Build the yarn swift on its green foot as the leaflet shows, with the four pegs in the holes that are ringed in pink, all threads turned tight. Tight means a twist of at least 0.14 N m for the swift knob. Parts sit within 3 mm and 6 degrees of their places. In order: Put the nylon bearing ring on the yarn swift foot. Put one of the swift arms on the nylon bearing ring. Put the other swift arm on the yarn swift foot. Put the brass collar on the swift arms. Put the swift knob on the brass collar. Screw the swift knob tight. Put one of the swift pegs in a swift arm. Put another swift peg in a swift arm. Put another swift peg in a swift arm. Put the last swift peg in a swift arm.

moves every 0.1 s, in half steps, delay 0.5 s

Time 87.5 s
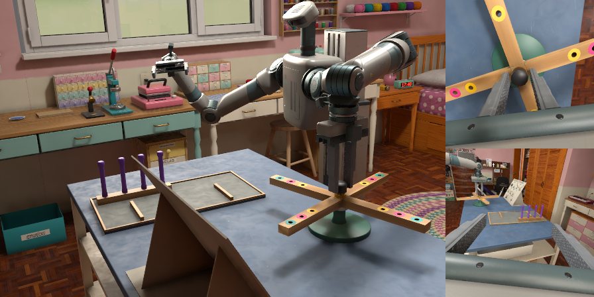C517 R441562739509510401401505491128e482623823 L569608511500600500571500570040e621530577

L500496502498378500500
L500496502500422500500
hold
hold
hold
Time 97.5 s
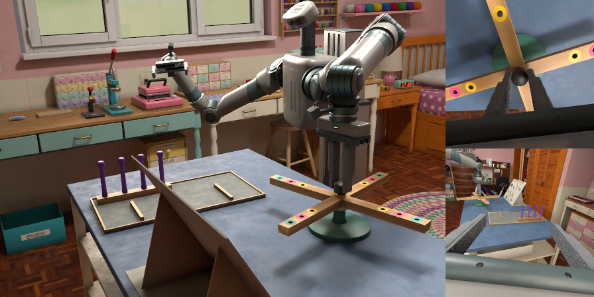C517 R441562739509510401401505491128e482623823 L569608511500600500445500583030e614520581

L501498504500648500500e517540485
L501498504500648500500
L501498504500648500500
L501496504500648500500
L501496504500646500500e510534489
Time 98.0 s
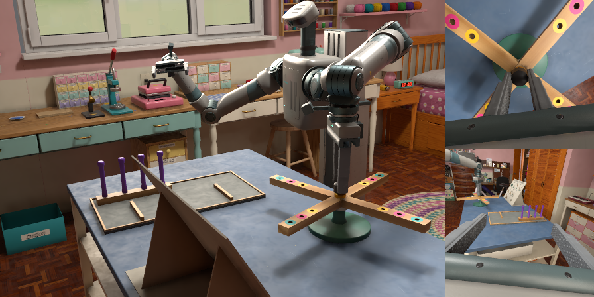C517 R441562739509510401401505491128e482624823 L569608511500600500520500598030e620528579

L503496505500646500500
L503496505500646500500
L503496505500648500500e504528491
L503496505500648500500
L503496505500648500500
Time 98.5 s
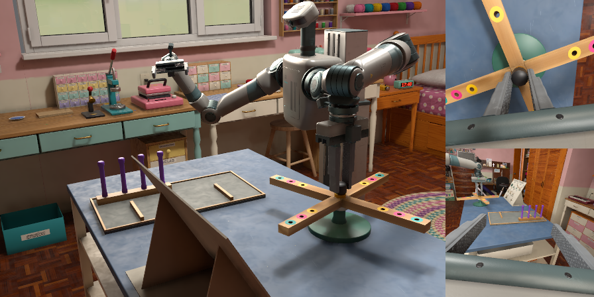C517 R441562739509510401401505491128e482624823 L569608511500600500595500532030e624535576

L503496505500648500500
L503496505500648500500e500524492
L503496505500646500500
L503496503500646500500
L503496503500646500500
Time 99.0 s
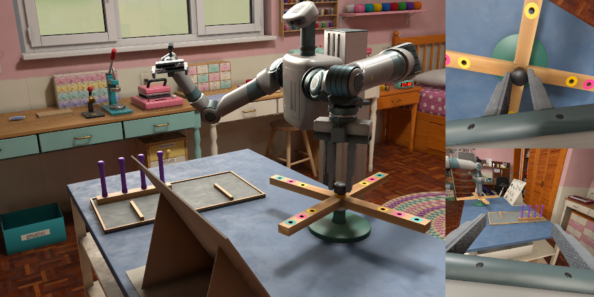C517 R441562739509510401401506491128e482624823 L568608511500600500577500436030e625541575

L503496503500648500500
L503496503500648500500e497518495
L503496503500648500500
L503496503500646500500
L503496503500646500500
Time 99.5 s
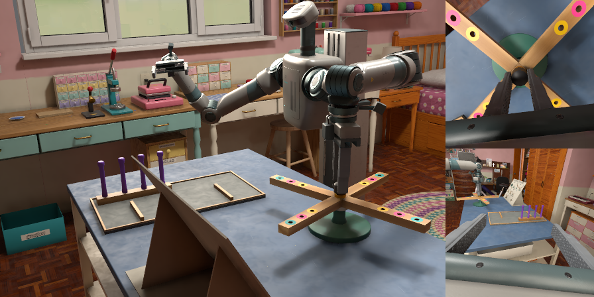C517 R441562739509510401401505491128e482624823 L568608511500600500484500401030e626545574

L503496503500646500500
L503496503500646500500
L503496503500622500500
L503496503500578500500
hold
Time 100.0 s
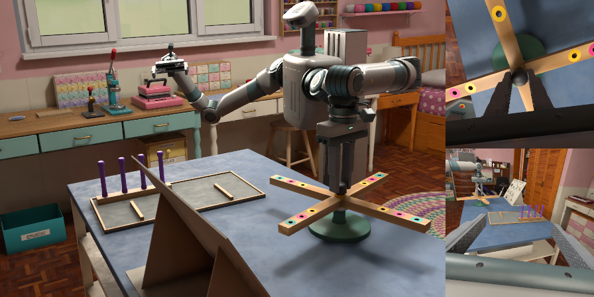C517 R441562739509510401401505491128e482624823 L568608511500600500407500464030e626548573

hold
hold
hold
L503496503500500500510
L503498503500492500500
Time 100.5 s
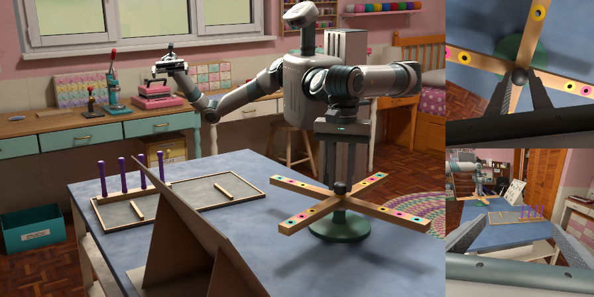C517 R441562739509510401401505491128e482624823 L569608511500600500410500545030e627551573

L502498501500454500500e496492501
L500498502500410500500
L500498502500376500500
L500498502498360500500
L501498504500356500500
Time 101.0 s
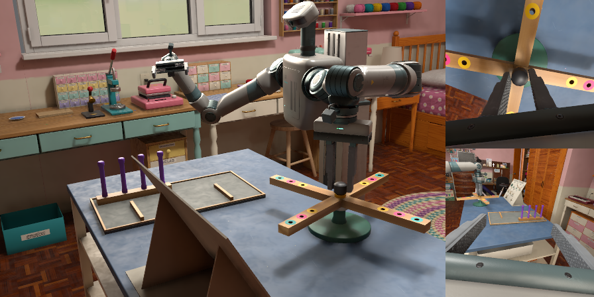C517 R441562739509510401401505491128e482624823 L569608511500600500411500546040e627550573

L503498503500354500500
L503496503500354500500e494486501
L502496501500354500500
L500496502500354500500
L500496502500354500500
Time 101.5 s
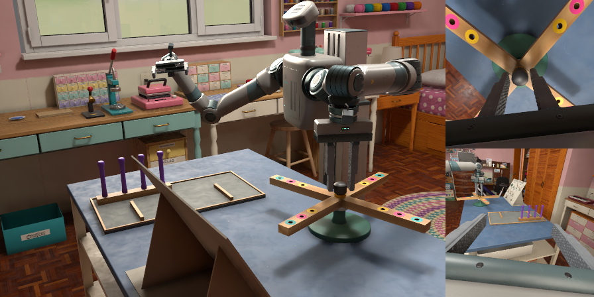C517 R441562739509510401401505491128e482623823 L569608511500600500402500480040e626548573

L501498504500354500500e495482503
L503498503500354500500
L503498503500354500500
L503496503500354500500
L500498502500354500500e489476505
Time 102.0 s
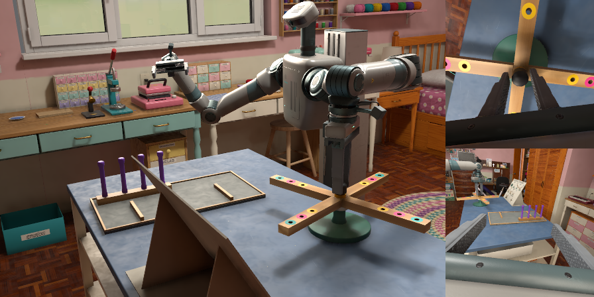C517 R441562739509510401401505491128e482624823 L569608511500600500467500406040e626545574

L500498502500354500500
L500496502500354500500
L501496504500354500500
L503496503500354500500
L502498501500352500500e485470508
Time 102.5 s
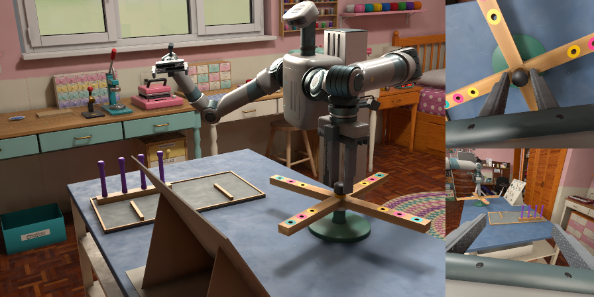C517 R441562739509510401401505491128e482624823 L569608511500600500564500423040e625541575

L502496501498354500500
L500496502498354500500
L501496504498354500500e480466509
L501498504500354502500
L502498501500354502500
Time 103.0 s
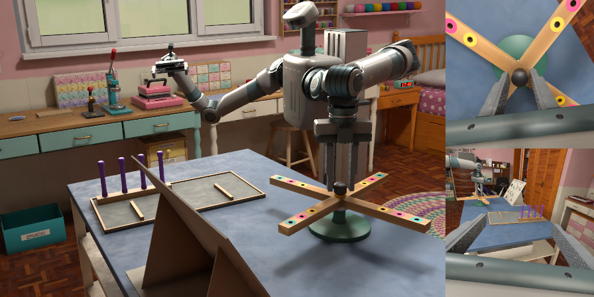C517 R441562739509510401401505491128e482624823 L569608511500600500599499516040e623536576

L500496502500354502500e471464509
L502496501498354500500
L502496501500362500500
L501496504500400500500
L500498502500444500500
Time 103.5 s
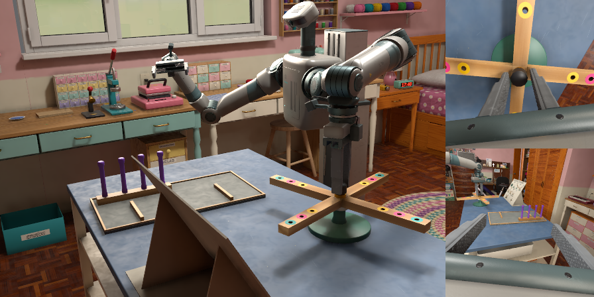C517 R441562739509510401401505491128e482624823 L569608511500600500537500593040e620528578

hold
L502496501
hold
hold
hold
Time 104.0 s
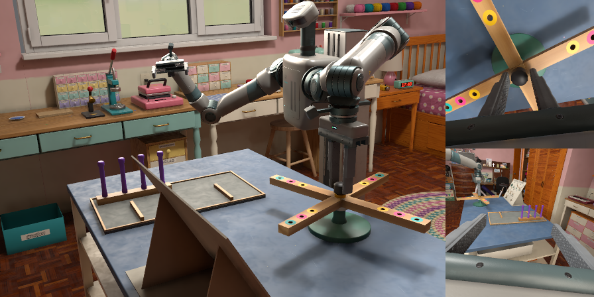C517 R441562739509510401401505491128e482624823 L569608511500600501449500586040e615522580

L500498502500500500460
hold
hold
hold
L501498504500508500500
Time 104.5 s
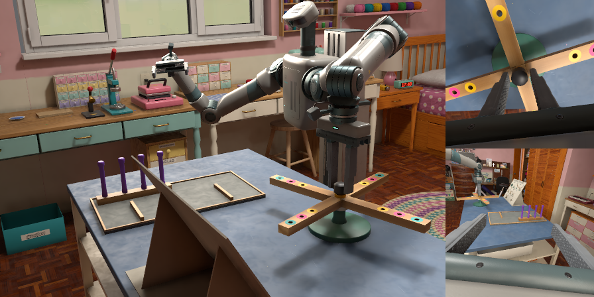C517 R441562739509510401401505491128e482624823 L569608511500600500445500583040e615522580

L501498504500546500500
L501498504500590500500e516522492
L501498504500626500500
L501498504500640500500
L501498504500646500500e521540486
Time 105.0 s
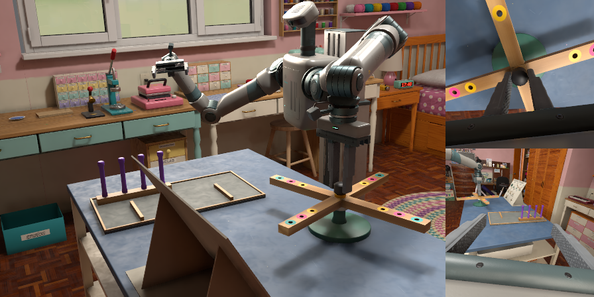C517 R441562739509510401401505491128e482624823 L569608511500600500445500584031e615522580

L501498504500646502500
L501498504500648502500
L501498504500646502500e515538488
L501496504500646500500
L501496506500646500500
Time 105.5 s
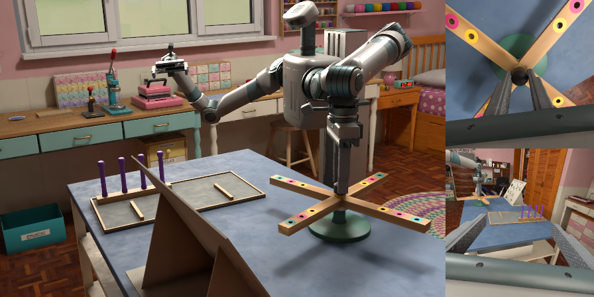C517 R441562739510510401401505491128e482623823 L569608511501600500520500598031e619528578

L501496506500648500500
L501496506502648500500e506532490
L501496506502648500500
L503496505502646500500
L503496505502646500500
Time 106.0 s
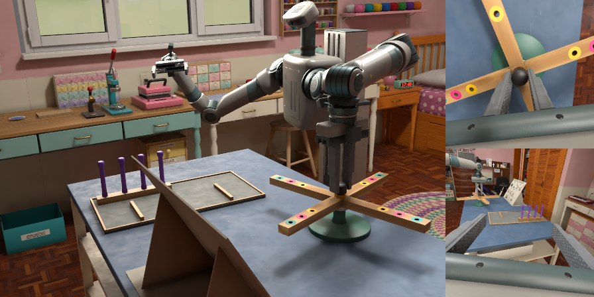C517 R441562739509510401401505491128e482624823 L569608511500600499594500533031e623535576

L503496505500646500500e502524493
L503496505500646500500
L503496505500646500500
L503496505500646500500
L503496505500646500500
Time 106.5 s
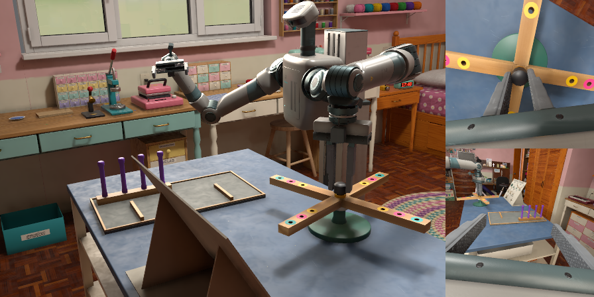C517 R441562739509510401401505491128e482623823 L568608511500600500576500435031e625541575

L505496503500646498500e497516495
L505496503500646498500
L505496503500646498500
L505496503500646500500
L505496503500646500500
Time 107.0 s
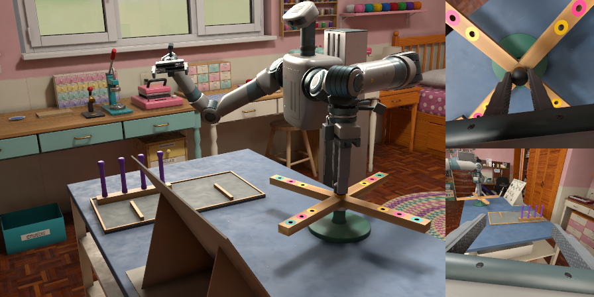C517 R441562739509510401401505491128e482624823 L568608511500600500484500401031e626545574

L503496503500646500500
L502496501500648498500
L502496501500640500500
L502496501500602500500
hold
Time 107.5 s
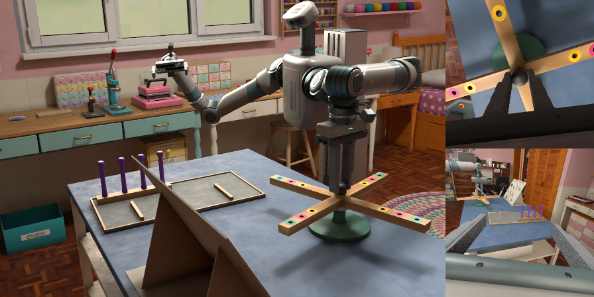C517 R441562739509510401401506491128e482624823 L568608511500600500407500463031e627548573

hold
hold
hold
hold
L502496501498500500510
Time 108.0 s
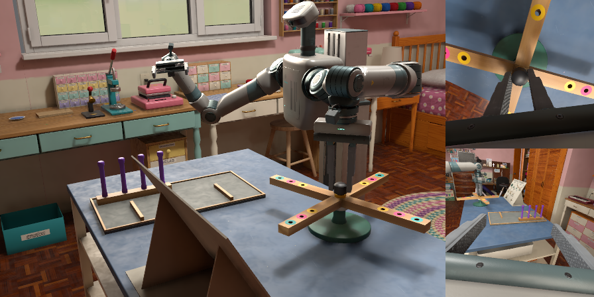C517 R441562739509510401401505491128e482624823 L569608511500600501411500545031e626551573

L502498501498492500509e498492500
L501498504500454500500
L501498504500410500500
L501498504500374500500
L500498502500360500500
L503498503500354500500
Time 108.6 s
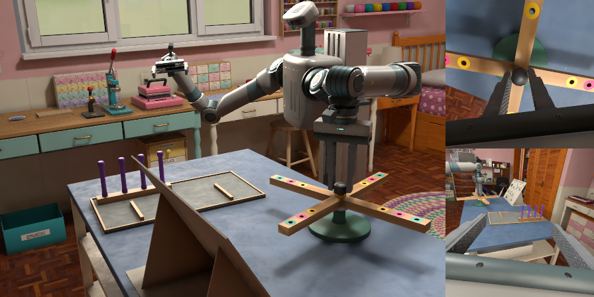C517 R441562739509510401401505491128e482624823 L569608511500600500412500547040e627551573

L503496503500354500500e494488500
L503496503500354500500
L500496502500354500500
L500498502500354500500
L500498502500354500500e492484502
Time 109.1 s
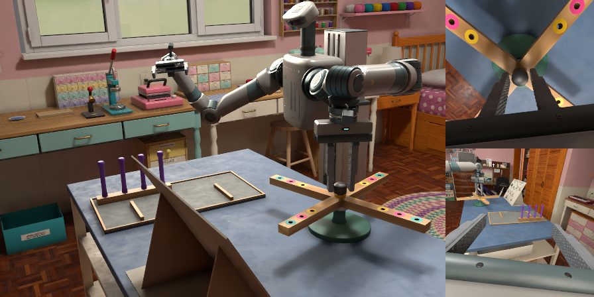C517 R441562739509510401401505491128e482624823 L569608511500600500402500480040e626549573

L503498503500354500500
L503496503500354500500
L503496503500354500500
L502496501500354500500e490480502
L500498502500354500500
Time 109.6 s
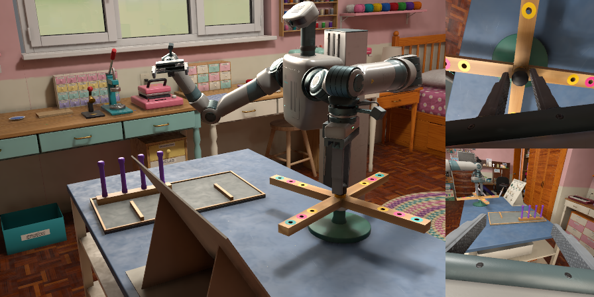C517 R441562739509510401401505491128e482624823 L569608511500600500467500406040e626546574

L500498502500354500500
L501498504500354500500
L503496503500354500500e489472507
L503496503500354500500
L503496503498354500500
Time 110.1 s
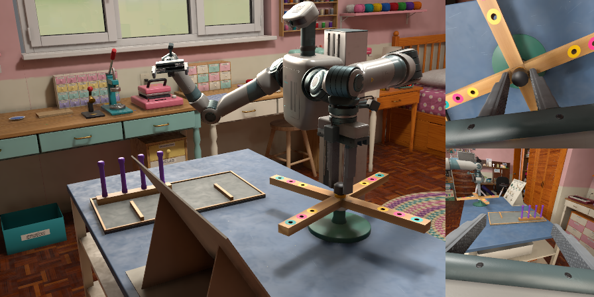C517 R441562739509510401401505491128e482623823 L569608511500600500564500423040e625541575

L500496502498354500500
L500496502498354500500e484468508
L500498502500354502500
L502496501500354502500
L503498503500354502500e476464510
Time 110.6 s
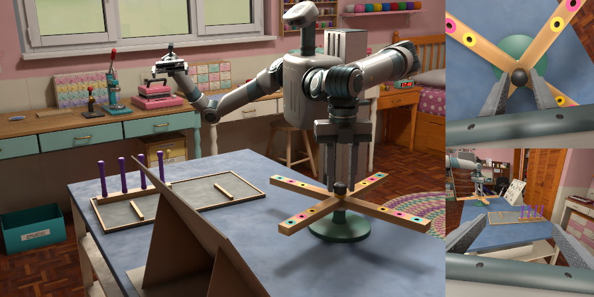C517 R441562739509510401401505491128e482623823 L569608511501600500599499516040e623536576

L502496501498354500500
L500496502498354500500
L500496502500360500500
L500496502500400500500
L502498501500444500500
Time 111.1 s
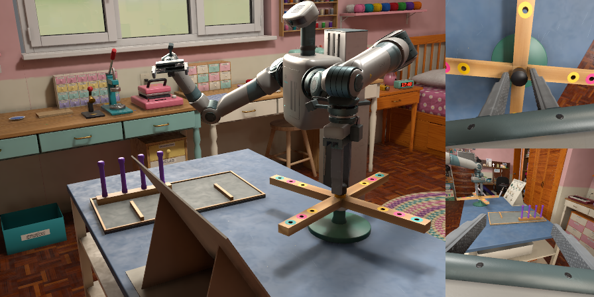C517 R441562739509510401401505491128e482624823 L569608511500600500537500593040e620529578

hold
hold
hold
hold
L500496502500500500460
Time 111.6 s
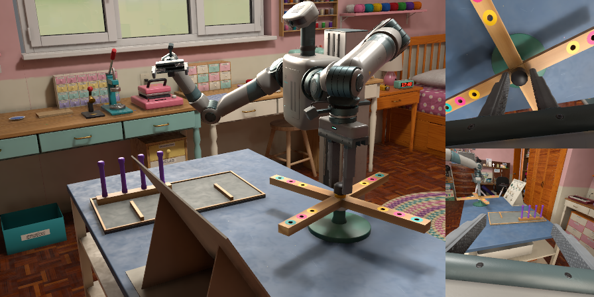C517 R441562739509510401401505491128e482624823 L569608511500600500449500586040e616523580

hold
hold
hold
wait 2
L503498503498524500500
L503498503500568500500e511516495
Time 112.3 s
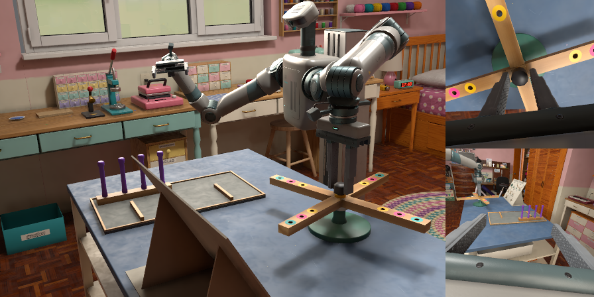C517 R441562739509510401401505491128e482624823 L569608511500600500445500583040e615523580

L503498503500608500500
L503496503500634500500
L501496504500642500500e522536488
L501496504500644500500
L501496504500644500500
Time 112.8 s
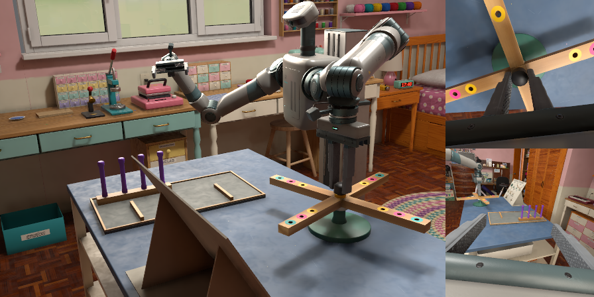C517 R441562739509510401401506491128e482624823 L569608511500600500455500589030e616524580

L501496504500642500500
L501496504500644500500e512534491
L503496503500644500500
L503496503500644500500
L503496503500644500500
